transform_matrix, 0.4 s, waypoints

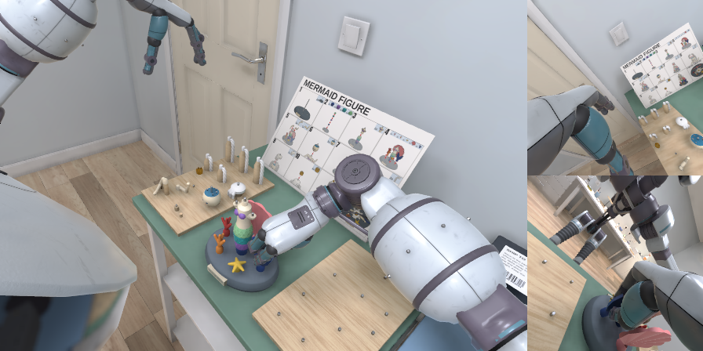R 559 128 71, -14 40 -90, -96 15 22, 0, tips 19 46 152, 25 65 155, 9 56 79. L 636 562 331, 0 0 -100, -100 0 0, 119, tips 21 14 152, 30 -130 154, 6 -130 154. Camera 239 -167 609, 57 56 -60, 74 -67 8
right matrix: -0.227 -0.963 -0.142 0.559 -0.903 0.153 0.402 0.128 -0.365 0.220 -0.905 0.071; gripper: 0.000; thumb: 0.019 0.046 0.152; index: 0.025 0.065 0.155; middle: 0.009 0.056 0.079
left matrix: 0.000 -1.000 0.000 0.636 -1.000 0.000 0.000 0.562 0.000 0.000 -1.000 0.331; gripper: 0.119; thumb: 0.021 0.014 0.152; index: 0.030 -0.130 0.154; middle: 0.006 -0.130 0.154

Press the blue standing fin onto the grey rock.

right matrix: -0.226 -0.964 -0.142 0.560 -0.903 0.152 0.402 0.129 -0.365 0.219 -0.905 0.070; thumb: 0.026 0.078 0.138; index: 0.032 0.030 0.137
left matrix: 0.001 -1.000 -0.001 0.636 -1.000 -0.001 0.000 0.562 0.000 0.001 -1.000 0.330; gripper: 0.090; index: 0.023 -0.130 0.153; middle: 0.008 -0.057 0.111
